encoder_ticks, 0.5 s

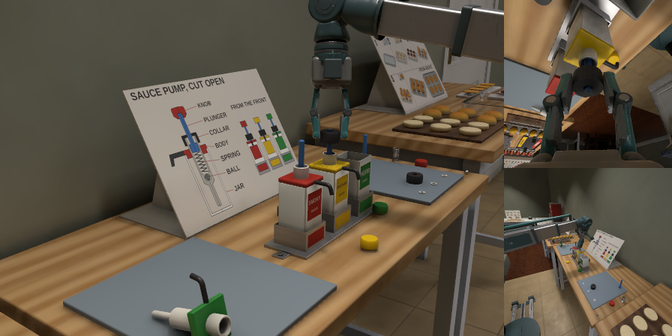R joints -5 99 116 115 14 -105 -115, 698 111 192, -14 22 -97, -84 -55 0, 37. Torso joints 639. Base. Camera 225 993 425, 57 -77 -29, -80 -59 -1
1989,3169,116,115,2204,851,739,37,639,0,0,2048

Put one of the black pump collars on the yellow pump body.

1989,3145,113,113,2202,875,733,0,639,0,0,2048
